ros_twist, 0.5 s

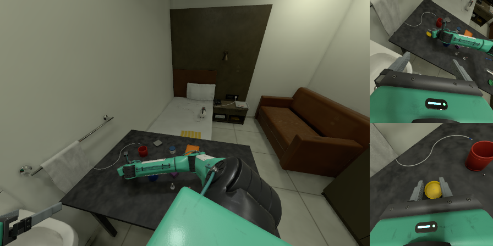R 735 -359 71, 78 -25 -58, -32 -95 -2, 42. L 531 -7 392, 36 -66 -66, -81 -58 13, 110. Base. Camera 101 -78 775, 42 -73 -53, -87 -50 0

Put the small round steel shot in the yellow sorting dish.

right_twist: {linear: {x: -0.131, y: 0.044, z: 0.123}, angular: {x: 0.00, y: 0.01, z: 0.00}}
right_gripper: {position: 0.080}
left_twist: {linear: {x: 0.000, y: 0.000, z: 0.000}, angular: {x: 0.00, y: 0.00, z: 0.00}}
left_gripper: {position: 0.110}
cmd_vel: {linear: {x: 0.000, y: 0.000}, angular: {z: 0.000}}
